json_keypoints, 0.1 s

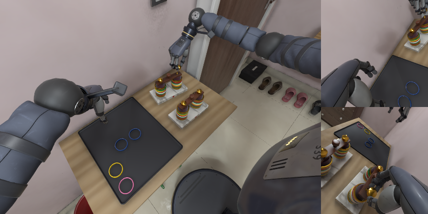R 611 -227 154, 0 0 -100, 1 100 0, 16, tips 15 30 124, 24 62 125, 6 61 125, -10 42 56, -22 41 51. L 540 199 253, 0 0 -100, -90 43 0, 64, tips 15 -7 124, 24 -86 126, 6 -86 126, -10 -40 66, -21 -38 59. Base. Camera 209 222 645, 45 -35 -82, -65 -76 -3
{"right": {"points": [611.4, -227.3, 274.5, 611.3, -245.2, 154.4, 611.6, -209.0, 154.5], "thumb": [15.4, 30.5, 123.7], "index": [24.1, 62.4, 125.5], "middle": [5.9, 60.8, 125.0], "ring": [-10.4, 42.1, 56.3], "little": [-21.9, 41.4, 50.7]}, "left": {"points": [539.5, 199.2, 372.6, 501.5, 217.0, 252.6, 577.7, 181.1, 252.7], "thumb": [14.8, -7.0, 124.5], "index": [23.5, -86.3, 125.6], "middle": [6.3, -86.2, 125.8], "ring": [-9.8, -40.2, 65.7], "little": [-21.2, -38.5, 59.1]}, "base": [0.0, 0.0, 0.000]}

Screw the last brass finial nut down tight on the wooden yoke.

{"right": {"points": [614.1, -209.2, 273.3, 615.4, -219.5, 153.3, 612.9, -198.5, 153.3], "thumb": [16.0, 43.2, 120.7], "index": [22.6, 54.7, 123.2], "middle": [5.5, 54.0, 122.3], "ring": [-10.7, 42.4, 56.1], "little": [-21.2, 40.7, 51.1]}, "left": {"points": [539.5, 199.4, 372.2, 501.4, 217.1, 252.2, 577.5, 181.2, 252.3], "thumb": [14.4, -7.3, 124.5], "index": [23.5, -86.5, 125.6], "middle": [6.3, -86.4, 125.8], "ring": [-10.2, -40.2, 65.3], "little": [-20.4, -38.6, 58.3]}}
